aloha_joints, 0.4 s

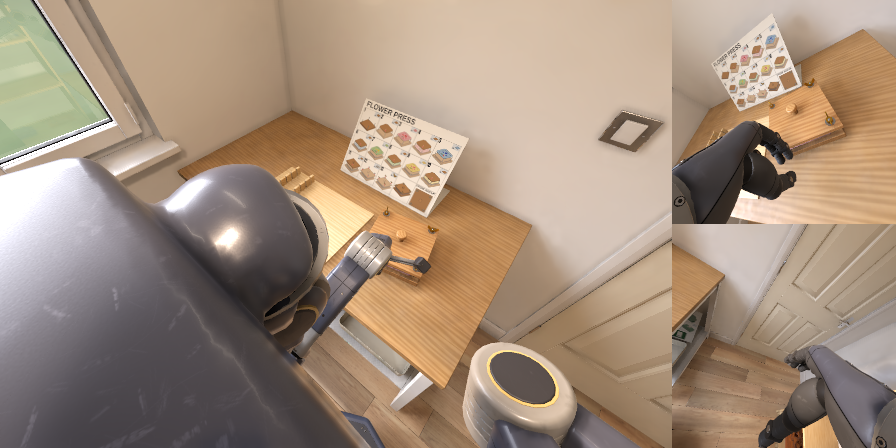R joints -46 68 81 126 -41 -98 -67, 420 -257 1135, 0 0 -100, 100 0 0, 96, tips 15 -12 123, 21 106 124, 4 106 125, -13 107 122, -28 104 102. L joints -2 -12 18 117 -11 -70 28, 376 335 952, 3 -3 -100, -75 -66 0, 16, tips 15 -31 124, 24 -62 126, 7 -62 125, -10 -40 66, -22 -40 59. Torso joints 731. Base. Head 58 50. Camera 71 66 1588, 34 54 -77, 85 -53 0
[-0.032, -0.213, 0.312, 2.034, -0.191, -1.229, 0.494, 0.16, 0.015, -0.031, 0.124, 0.024, -0.062, 0.126, 0.007, -0.062, 0.125, -0.010, -0.040, 0.066, -0.022, -0.040, 0.059, -0.811, 1.183, 1.410, 2.206, -0.710, -1.708, -1.165, 1.00, 0.015, -0.012, 0.123, 0.021, 0.106, 0.124, 0.004, 0.106, 0.125, -0.013, 0.107, 0.122, -0.028, 0.104, 0.102, 0.731, 0.000, 0.000, 0.000, 1.010, 0.873]

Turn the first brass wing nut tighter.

[-0.080, 0.146, 0.181, 1.711, -0.482, -1.564, 1.079, 0.17, 0.015, -0.032, 0.124, 0.023, -0.062, 0.126, 0.007, -0.062, 0.126, -0.010, -0.040, 0.066, -0.022, -0.040, 0.059, -0.811, 1.183, 1.410, 2.208, -0.710, -1.709, -1.166, 1.00, 0.015, -0.012, 0.123, 0.021, 0.106, 0.124, 0.004, 0.106, 0.125, -0.013, 0.107, 0.122, -0.028, 0.104, 0.102, 0.731, 0.000, 0.000, 0.000, 1.010, 0.873]
